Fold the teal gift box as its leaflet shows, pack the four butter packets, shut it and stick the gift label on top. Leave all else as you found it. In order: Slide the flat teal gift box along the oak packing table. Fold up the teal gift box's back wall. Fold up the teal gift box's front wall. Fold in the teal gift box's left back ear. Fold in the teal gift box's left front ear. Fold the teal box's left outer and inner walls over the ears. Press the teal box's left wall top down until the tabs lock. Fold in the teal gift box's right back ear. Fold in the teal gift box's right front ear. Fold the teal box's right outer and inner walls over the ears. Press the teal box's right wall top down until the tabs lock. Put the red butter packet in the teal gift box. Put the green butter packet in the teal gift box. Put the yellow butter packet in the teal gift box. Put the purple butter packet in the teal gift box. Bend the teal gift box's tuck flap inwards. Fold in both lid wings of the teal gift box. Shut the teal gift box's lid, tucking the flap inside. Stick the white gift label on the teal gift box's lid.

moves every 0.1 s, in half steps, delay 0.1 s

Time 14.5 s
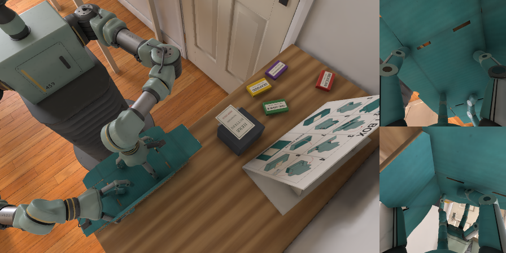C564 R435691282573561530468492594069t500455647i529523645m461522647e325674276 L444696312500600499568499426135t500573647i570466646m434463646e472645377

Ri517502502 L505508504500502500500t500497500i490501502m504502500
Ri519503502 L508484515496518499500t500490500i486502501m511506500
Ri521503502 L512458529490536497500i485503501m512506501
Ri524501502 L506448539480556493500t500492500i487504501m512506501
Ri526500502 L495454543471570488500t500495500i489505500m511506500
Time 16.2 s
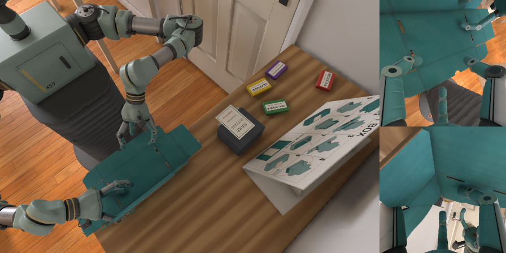C564 R435691282573561531468490594070t500455647i532523646m461522647e325674276 L439688330480579442440443444091t500554647i546473647m454473646e490654421

Ri544504497 L483542501468534475500t500497500i495503500m505503500
Ri545504496 L484540491469522471500t500498500i498501500m502501500
Ri545504496 L490524478472514468500t500495500i494503500m506504500
Ri546504495 L494504471475506468500t500498500i498501500m502501500
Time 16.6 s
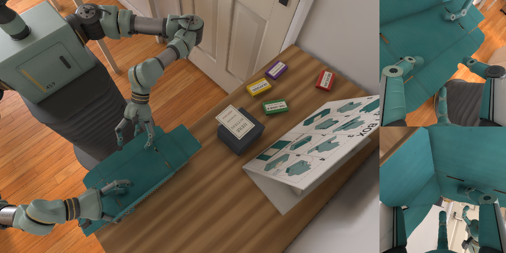C564 R435691283573561531469490594070t500455647i533522646m461522647e325674276 L436694331475570433422445472086t500552647i544475647m456475646e490661428

Ri547505495 L497472473485504471500t500497500i495503500m505503500
R498530506i548505494 L497444482498506477500t500490499i488507498m512507498
Ri548505494 L504428480510512482500t500499500i499501500m501500500
Ri549505493 L516426472519518487500t500494499i493504499m510505499
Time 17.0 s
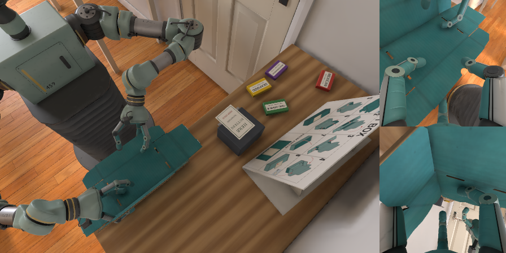C564 R435691283573560531469490594071t500455647i533522646m461522647e325674276 L436692327483567427412456480075t500547647i538478647m460478646e489660423

Ri549505493 L532438459525522495500t500489497i487508496m519510496
Rt500504501i550505493 L547454451531524503500t500484497i481511494m526513494
Ri551505492 L554474446532522512500t500483496i479512492m532515490
L558494445531518516500t500487496i484509493m529513489
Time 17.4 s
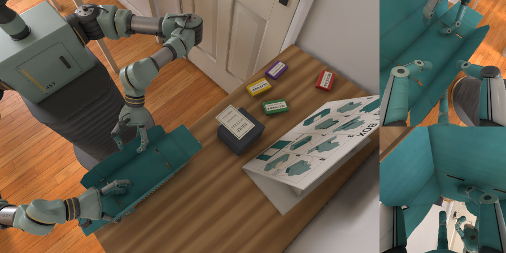C564 R435690283574560531469489594071t500454647i534521646m461522647e325674276 L441683321478578441409462485047t500532644i522487642m466485645e489647414

Rt500504500i552506492 L554518446527514515500t500496499i495503499m518505494
Ri552506491 L546536450524510512500t500507505i515492508m493492506
Rt500504499 L531534464t500509505m485487509
Ri553506490 Lm483485509
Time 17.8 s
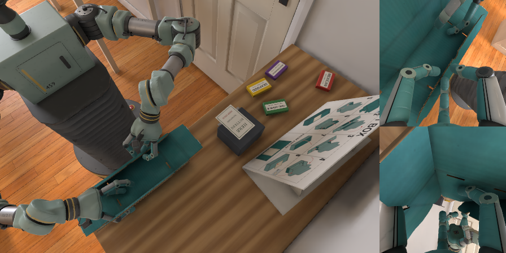C564 R435690283574560531469489595071t500455647i534521646m461522647e325674276 L448685314468583455410458487024t500526643i515491641m483495640e487646407

Rt500503499 Lm484485507
L503512497502500501500m484482506
Ri553506491 Lm484480506
Lm484478506
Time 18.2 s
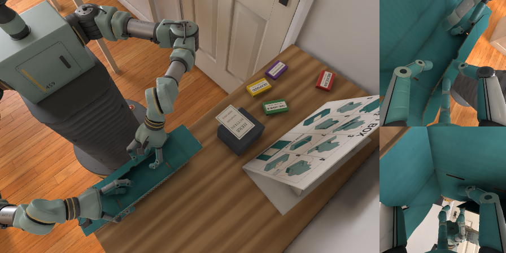C564 R435690283574560531469489595071t500455647i535520645m461522647e325674276 L450686311466584458411457486044t500532646i528484647m475495644e486646404

Lm483476506
L502514501t500501500i501499500m482474505
L492500512494498498500t500508500i507495500m473468503
L480482530487496494500t500501500i501499500m477471504
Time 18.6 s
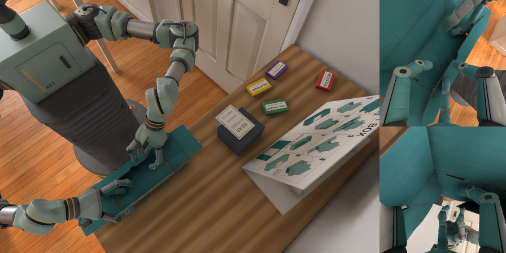C564 R435690283574560531469489595071t500455647i535520646m461522647e325674276 L449686311465584458411456486045t500533646i528484647m474494644e486646404

Rt500503500 L462470547478492489500t500507500i507496500m471467500
L448464558472488484500t500501500i500501500m491479499
L451460566472488484500t500499500i499500500m501499498
Ri553505491 L470452572475488486500t500497500i498501500m505508499
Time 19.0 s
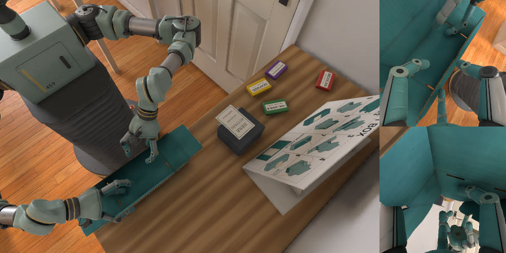C564 R435690283574560531469489594071t500455647i535521646m461522647e325674276 L445682317472581449409460487078t500539647i534481647m448464647e488645411

L519458567484492500500m505511500
Rt500503500 L570470557496496517500m508509500
L611490546504502535500m510507500
L634502534509504548500m510506500
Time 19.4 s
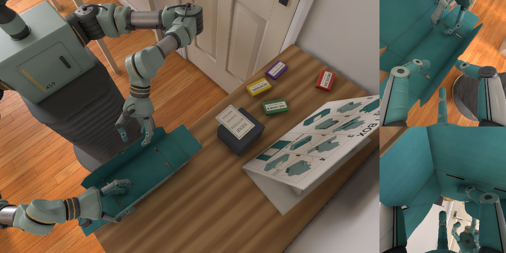C564 R435690283574560531469489594071t500455647i535520646m461522647e325674276 L448675329475575439410459486066t500536647i532482647m457475647e491646429

L639510517508506555500t500499500i499501500m501500500
L636514498509506558500t500494499i492505498m505503499
Ri553505490 L614514472508506555500t500489497i485508495m512507497
L587510448509504550500t500502500i501499500m504502500
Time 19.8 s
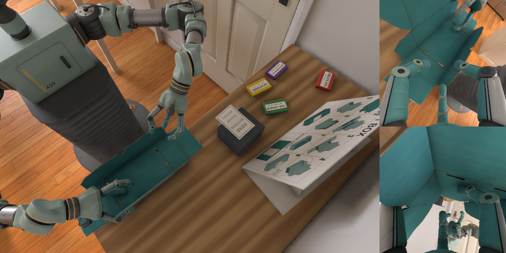C564 R435690283574560531469489595071t500455647i535520645m461522647e325674276 L467676332454569444424437485059t500534646i530483646m462478646e491651433

L564508429508504546500m503502501
L545514423507502535500
L530528425
L505538439
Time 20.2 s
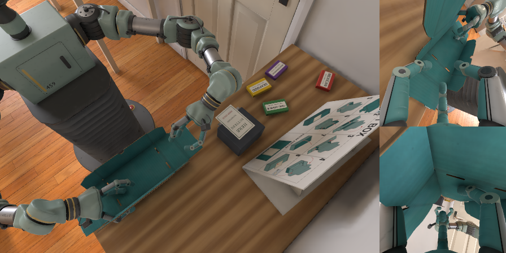C564 R436690283574560531469489595071t500455647i535521645m461522647e325674276 L481679321434555449445418483055t500536646i530482646m468482647e488654411

L478544452
L459538478505490504500
L451520505514478512500
L445506521523464517500
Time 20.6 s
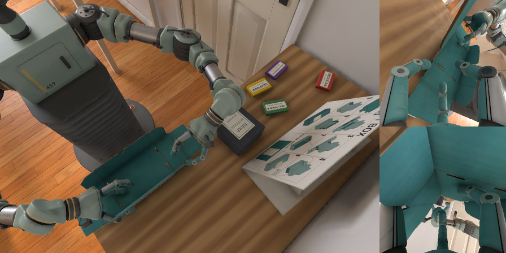C564 R436690283574560531469489595071t500455647i535521645m461522647e325674276 L479685314433554449447417482056t500536646i531483646m469482647e487657407

L439492524526454519500
L433492511524448518500
L429490494521444515500e508494552
L432492478514442512500i497500500e505488531
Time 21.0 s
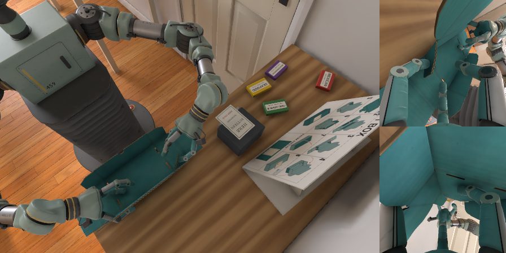C564 R436690283574560531469489595071t500455647i535520645m461522647e325674276 L470685316441555441461417460057t500536646i533482647m469482647e489660419

Rt500503499 L439492466509442508500e504478511
L450496460503444500500
L458498456499448492500i497501500
L464500456496456480500
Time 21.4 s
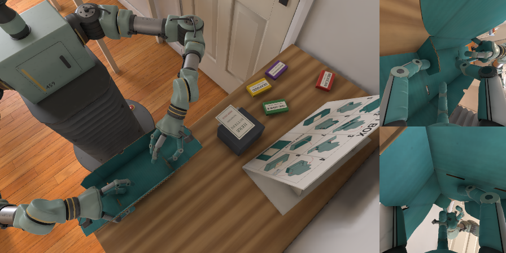C564 R435690283574560531469489595071t500455646i535520645m461522647e325674276 L461685312461558429480419445057t500536646i532481647m469482647e490657423

L471504457495468466500
L479504460494478461500
Rt500503501 L489502472496486470500i499502499
hold
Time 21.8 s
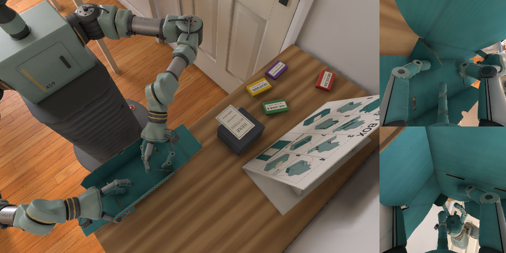C564 R436690283574560531469489594071t500455646i535520645m461522647e325674276 L456686305486560422479421443056t500536646i530481647m469482647e489652416

Li501502500
hold
hold
Li502501500
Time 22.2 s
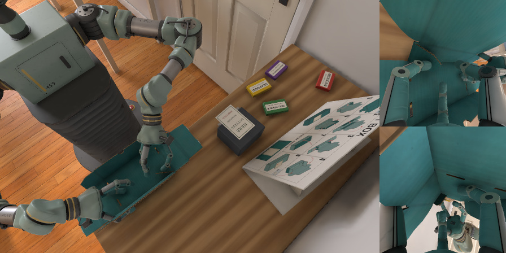C564 R436690283574560531469489595072t500454647i535520645m461522647e325674276 L456686303492560421476422443055t500536646i529482646m469482647e489652414

Li503501500
L501500498
L501500496
Li502500501
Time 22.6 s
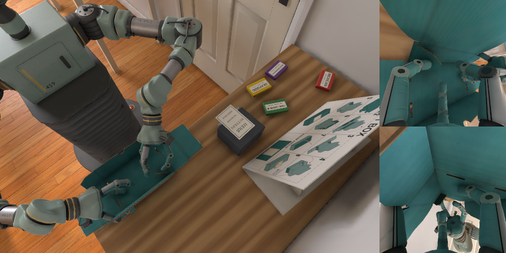C564 R436690283574560531469489595072t500454647i535520645m461522647e325674276 L456686303492560421476422443055t500536646i530483646m469482647e489652414

Li502499501
Rt500504499 L500500497
hold
Li502499500
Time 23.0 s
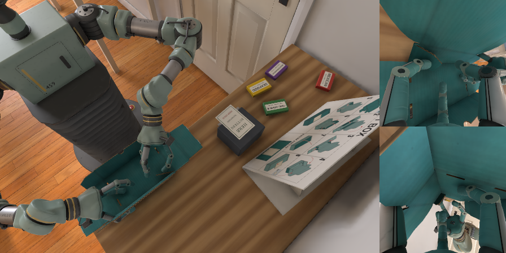C564 R436690283574560531469489595072t500454647i535520645m461522647e325674276 L456686302492560421476422443056t500536646i531483647m469482647e489652413

hold
Li502498500
L504496511501508514500e503520518
L512492529504518532500e506540545
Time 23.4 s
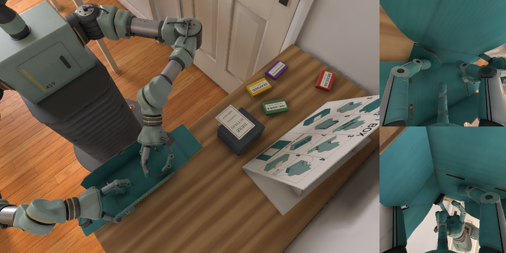C564 R436690283574560531469489594071t500455646i535520645m461522647e325674276 L456686303491560421476421443057t500536646i532482646m469482647e489652414

L525490545504530541500i501499501e506548555
Rt500503500 L535490554502542531500
L545488558500550516500
L557486565494550498500i499501500
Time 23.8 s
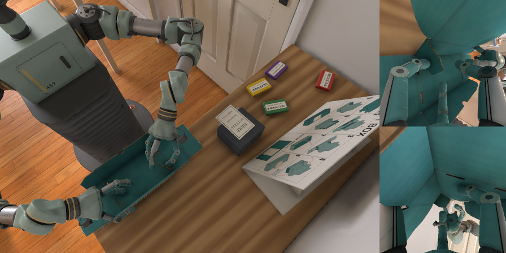C564 R436690283574560531469489594071t500455646i535520645m461522647e325674276 L460685310468559426481419444058t500536646i533481647m469482647e490658421

L566484573490548484500i498501499
L564486585487544473500
L551488594483542464500
Rt500503501 L525492600481540460500
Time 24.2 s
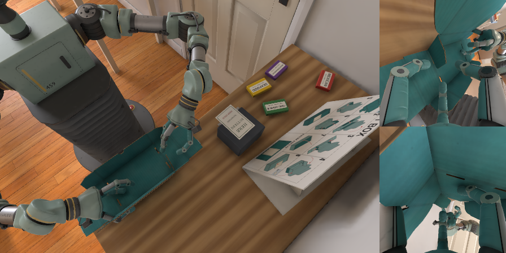C564 R436690283574560531469489594071t500455646i535520645m461522647e325674276 L472683324454559434457420458056t500536646i531482646m469482647e490657433

L495496598480538459500
L461500588481534460500
Rt500504500 L437504567486528464500
L425510525489520472500
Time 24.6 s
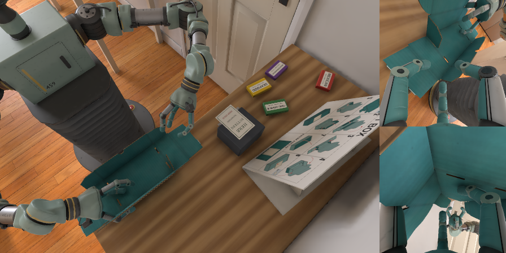C564 R436690283574560531469489595072t500454647i535520645m461522647e325674276 L470683338455562436435428476056t500536646i531482646m469482647e490656444

L430510487491516477500
L450504457491518477500
L473492442491522471500
L489480433490526465500
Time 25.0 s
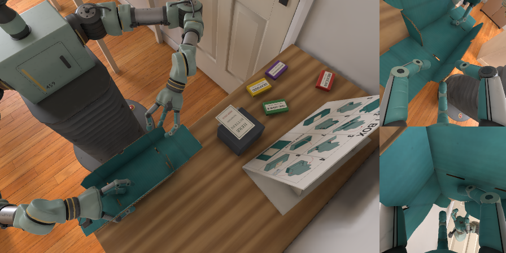C564 R436690283574560531469489595072t500455647i535520645m461522647e325674276 L459684336458566437422439489056t500536646i531482646m468482647e490656442

L490474426490530462500
Rt500504499 L475474425489532464500m501500500
L455482432491536468500
L435492450491540471500
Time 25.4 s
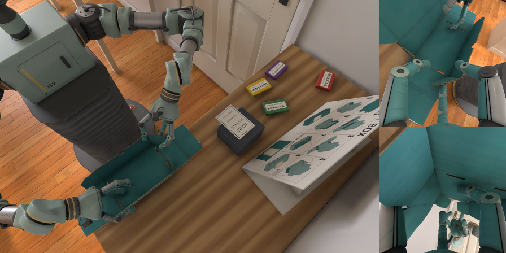C564 R436690283574560531469489595071t500455647i535520645m461522647e325674276 L457681326461570440411454505058t500536646i531482646m467481647e491653431

L425500467489544472500m503502499
L424506487485550474500
L435510502484550478500m503503499
Rt500502500 L459506507488536487500
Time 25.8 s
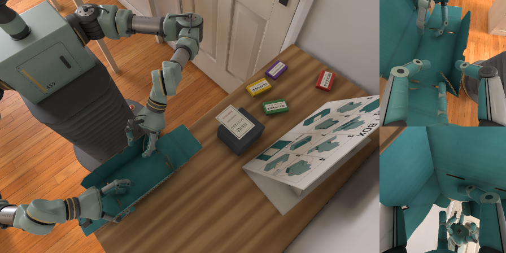C564 R436690283574560531469489595071t500455646i535520645m461522647e325674276 L446681321457573446410470531057t500536646i531482646m469481646e490651419

L479504506
hold
Lm500502500
hold
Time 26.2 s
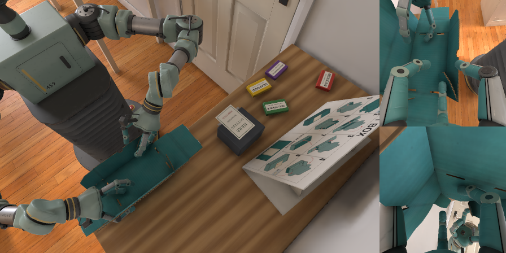C564 R436690283574560531469489595071t500455646i535520645m461522647e325674276 L442682322454572449413475543055t500536646i531482646m470482646e489652418

Lm500501501
Lm499501501
Rt500502500 L501498498502496501500
L517494496506482508500e502490507
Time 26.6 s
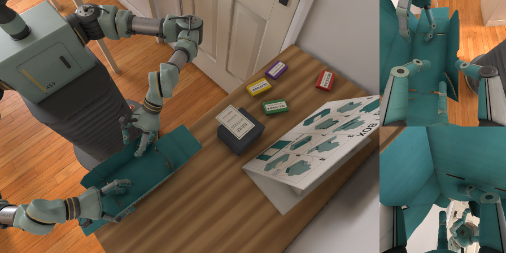C564 R436690283574560531469489595071t500455646i535520645m461522647e325674276 L442682322454572448413475542055t500536646i531482646m470483647e489652418

L536490494512464513500e502488513
L557488499514452520500
L567486511513452522500t500504500i504498500m494498500
L576480537508462518500t500509500i508496500m489494500
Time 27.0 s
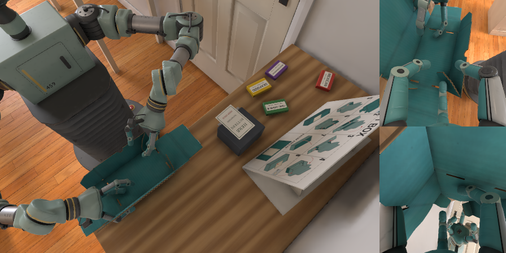C564 R436690283574560531469489594072t500455647i535520645m461522647e325674276 L450681321459572444409464520057t500537646i532482646m469483647e490651422

L580472564505474510500i507496500m491495500
L574474580505482488500m496496499
L563488583507484467500
L550508580514482446500m500499500
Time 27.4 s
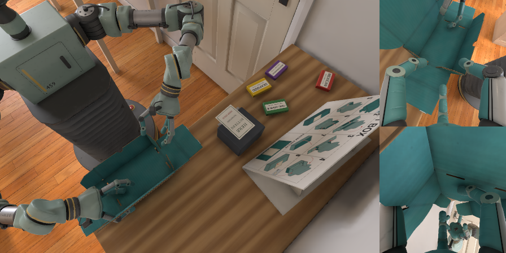C564 R436690283574560531469489595072t500454647i535520645m461522647e325674276 L463677333469574441406466507073t500545646i538478646m461478646e491648435

L541520575518478433500
L538528572520476425500
L538532570518476423500
L539544562516478429500
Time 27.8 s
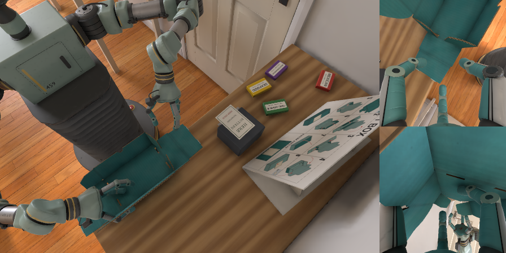C564 R436690283574560531469489594072t500454647i535520645m461522647e325674276 L470682344503584447400500494074t500545646i539478646m460477647e490642441

L539558552513482442500
L540586537509488462500
L537606524
L528586514
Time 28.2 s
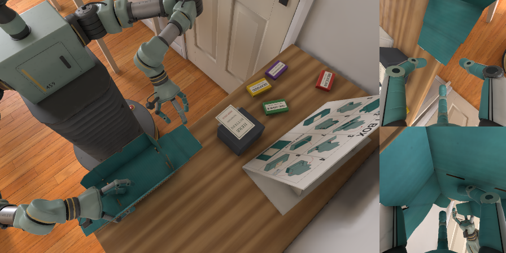C564 R436690283574560531469489594072t500454647i535520645m461522647e325674276 L478693353533582454406530486074t500545646i539478646m460477647e490641442

L515550507
hold
hold
Rt500503500
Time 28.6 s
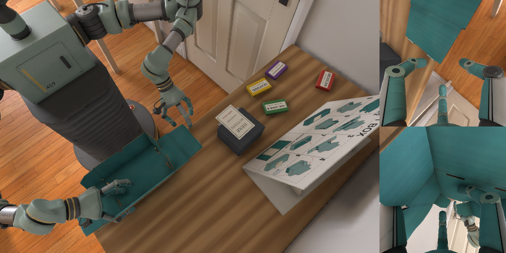C564 R436690283574560531469489594072t500455647i535520645m461522647e325674276 L481702354535582454406532485074t500545646i539478646m461477647e490647444

hold
hold
hold
L497496497
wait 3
L511494481
L527490463
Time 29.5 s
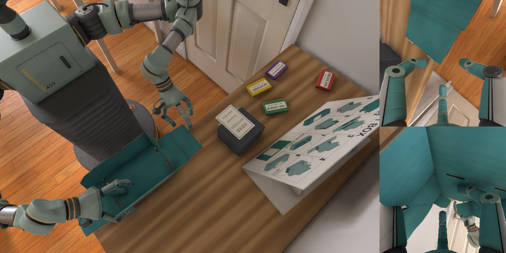C564 R436690283574560531469489595072t500454647i535520645m461522647e325674276 L481701354535582454406532485074t500545646i539478646m460477647e490647443

L535482451497502503500
L536472452493504508500
L526448464485506521500
L514428478477508536500
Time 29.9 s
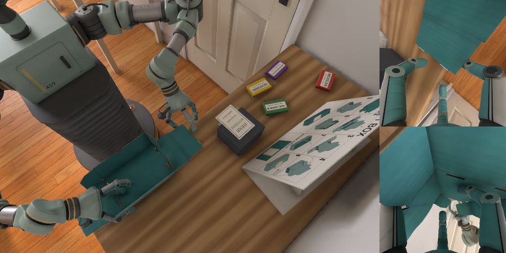C564 R436690283574560531469489594072t500455647i535520645m461522647e325674276 L486698347532582453405529486074t500545646i539478646m461477647e490646440

L502424483474504549500
L493434483473498556500m503499499e494500537
L486450483476492561500t500497500
L483458483478488563500t500499500i502498500m499499500
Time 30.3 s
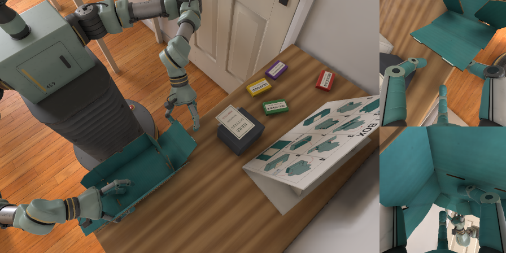C564 R436690283574559531470489595072t500455647i535520645m461522647e325674276 L485687343506580440401496485074t500546646i539478646m461477646e490646448

L476472485485484564500
L471484485491480563500t500504500i504498500m496498500
L465494486496478563500t500505500m497498500
L463500484498476564500t500505500i503499500m497498500
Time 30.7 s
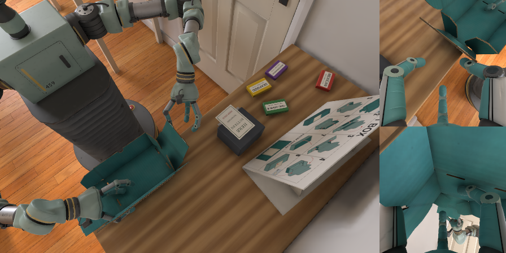C564 R436690283574560531470489595072t500454647i535520645m461522647e325674276 L481683341487574434409464478079t500547646i541476646m459476646e489648449

L464502487499476562500t500506500i503498500m497498500
L464502487500476561500t500506500i503498500m497498500
L464504490500476555500
L464504490501478548500t500505500i502499500m498499500
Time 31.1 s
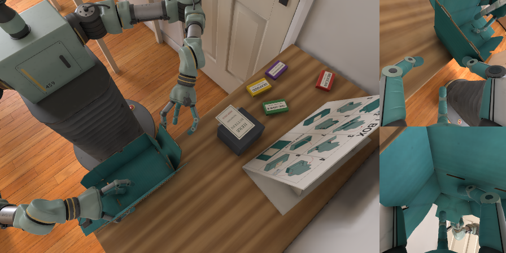C564 R436690283574560531470489595072t500454647i535520645m461522647e325674276 L475684339471566431431435467088t500553646i544474646m455474646e489652449

L464506493500478543500
L464506493499478541500t500504500i502499500
L463508494499476541500
L464506496500476540500t500504500i502499500m498499500
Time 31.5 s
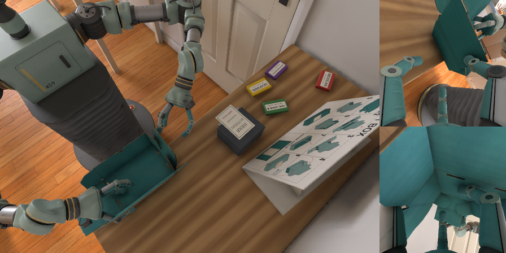C564 R436690283574560531470489595072t500454647i535520645m461522647e325674276 L468685338464556426458419459092t500556646i546473646m454473646e488657451

Rt500504500 L463506494502478541500
L464506493500478540500t500502501
L462508489498474536500
L462506486496468529500t500499500i499500500m501501500
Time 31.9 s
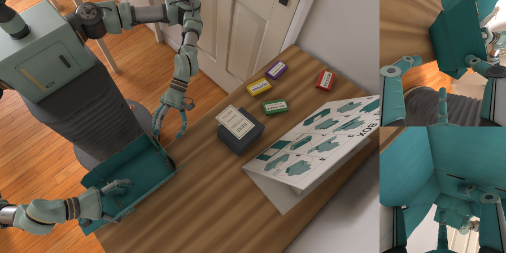C564 R436690283574560531470489595071t500455647i535520645m461522647e325674276 L463686337462549422480413455095t500558647i547473646m453472646e488659453

L459504483497466521500t500494499i494503500m506503500
L458502482496466517500t500490500i490506500m510506500
L467498480495472512500t500485499i483510498m517510498
L480494477495478506500t500480497i478513495m522513495
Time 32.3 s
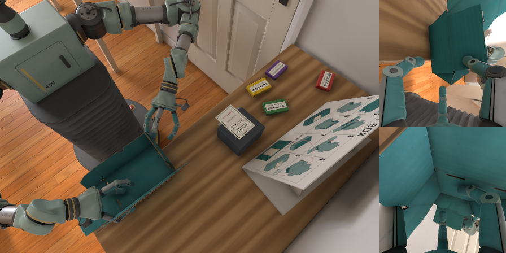C564 R436690283574560531470489595071t500455647i535520645m461522647e325674276 L457687334472543414500411455081t500551647i541476646m459476646e487661453

L497492476497484500500t500500499i504498501m496498501
L504492474500488497500t500507501m488493502
L508492472498490496500t500509502i512493502
L508492472500492494500t500505501m495497500
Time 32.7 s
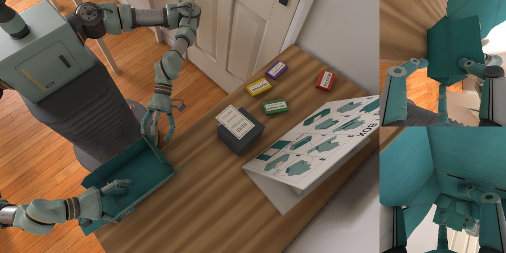C564 R436690283574560531470489595071t500455647i535520645m461522647e325674276 L457686330479541411505410457075t500546646i538478647m461477647e488664450

L505492475501498493500t500499501i498501500m503502500
L498492477503508490500t500493500i491505499m510506499
L493494481507518485500i492505499m509506499
L487496481509524484500t500494499i493504499m509506499
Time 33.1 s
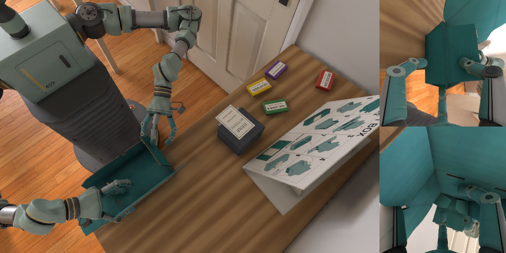C564 R435690283574560531470489595071t500455647i535520645m461522647e325674276 L457685327481542411501410457073t500545647i535480646m460475647e488664447

Rt500503500 L486498483513526479500t500495499i496502499m508506499
L485498484520522477500
L486498485525520474500
L485498487529516472500
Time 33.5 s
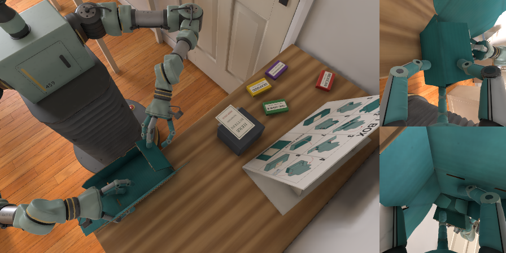C564 R436690283574560531470489595071t500455647i535520645m461522647e325674276 L455685325474551418485414451062t500540646i530482645m464478646e490659441

L488498490527512475500
hold
L494500498509504492500t500495500i496503500m507505500
hold
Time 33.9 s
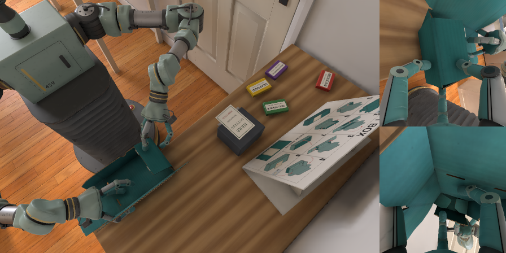C564 R435690283574560531470489595071t500455647i535520645m461522647e325674276 L454685324476564427472423442061t500540646i530482645m465479646e491653433

hold
hold
Lt500496499i499500500m506504499
hold
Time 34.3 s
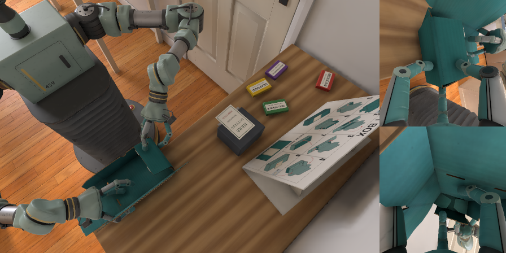C564 R435690283574560531470489595071t500455647i535520645m461522647e325674276 L454685324476565428472424441055t500538646i526485645m467480646e491652433

hold
hold
hold
L497502495512508492500
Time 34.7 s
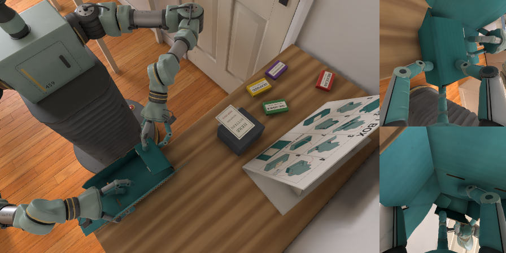C564 R435690283574560531470489595071t500455647i535520645m461522647e325674276 L454685324476565428472424441054t500537646i526485645m468480646e491652433

L498504490523516486500
Ri552506491 L496504489533524481500
L496506489535526478500
L496506489535528475500i499502500
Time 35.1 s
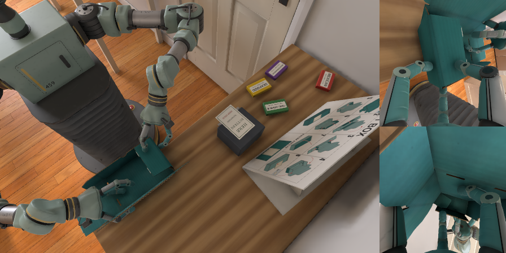C564 R435690283574560531470489595071t500455647i535520645m461522647e325674276 L454685324476574438461434436054t500536645i526484645m467482646e491648428

L495508490532530472500m505500499e486440427
L497510495528532471500t500501500i500502500m502499500
L497514497522534469500i501501500m500499500
L498516499519536469500t500503500i502501500m499498500
